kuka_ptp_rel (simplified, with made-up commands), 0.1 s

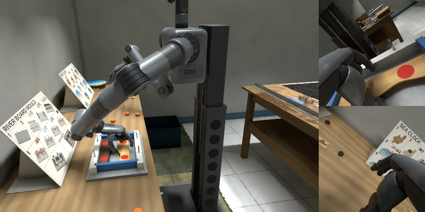R joints 1 -8 35 141 14 -106 -29, 373 -403 196, 0 0 -100, 100 0 0, 96, tips 17 -13 122, 29 106 123, 6 107 125, -18 107 121. L joints 63 52 -100 74 -56 91 36, 368 204 44, -28 0 -96, 94 21 -28, 39, tips 17 -8 124, 27 -84 125, 6 -44 74, -13 -40 66. Torso joints 723. Base. Camera 327 1125 590, -13 -92 -36, -99 15 -2

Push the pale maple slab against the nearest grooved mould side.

L: PTP_REL {A1 -0.44, A2 -2.00, A3 -0.34, A4 -3.32, A5 1.51, A6 3.28, A7 -0.83}
L: GRIP(38.9)
